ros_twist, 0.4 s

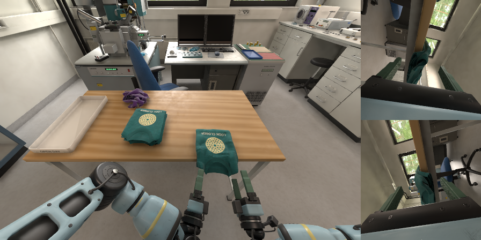R 391 -231 -4, 100 -1 8, 8 0 -100, 96. L 395 -76 -5, 96 -26 8, -8 1 100, 96. Base. Head 0 45. Camera 195 0 515, 71 0 -70, 0 -100 0

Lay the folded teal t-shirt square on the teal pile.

right_twist: {linear: {x: 0.113, y: 0.007, z: 0.000}, angular: {x: 0.00, y: 0.00, z: 0.00}}
right_gripper: {position: 0.096}
left_twist: {linear: {x: 0.103, y: -0.021, z: 0.000}, angular: {x: 0.00, y: 0.00, z: 0.00}}
left_gripper: {position: 0.096}
cmd_vel: {linear: {x: 0.000, y: 0.000}, angular: {z: 0.000}}
head: {pan: 0.00, tilt: 0.00}
